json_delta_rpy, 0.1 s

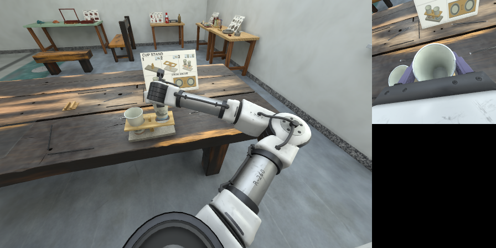R 822 -10 213, 82 2 -57, 2 -100 0, 80. Base. Camera 251 -18 563, 71 -15 -68, -21 -98 0

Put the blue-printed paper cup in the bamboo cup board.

{"arm": {"position": {"x": 1.1, "y": 0.2, "z": -5.5}}}
